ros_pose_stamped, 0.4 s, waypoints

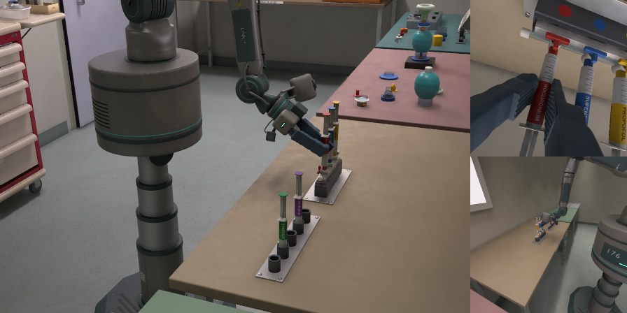R 179 -626 127, 44 -67 -59, 84 54 0, 14. Base. Camera -852 -1639 720, 54 74 -39, 80 -60 -3
pose: {position: {x: 0.1786, y: -0.6261, z: 0.1274}, orientation: {x: 0.426, y: 0.785, z: -0.215, w: 0.395}}
gripper: {position: 0.0145}
base: {forward: 0.0000, left: 0.0000, turn_left: 0.000}

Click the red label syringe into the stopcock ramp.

pose: {position: {x: 0.1785, y: -0.6268, z: 0.1268}, orientation: {x: 0.432, y: 0.784, z: -0.210, w: 0.393}}
gripper: {position: 0.0276}
base: {forward: 0.0001, left: 0.0002, turn_left: 0.000}
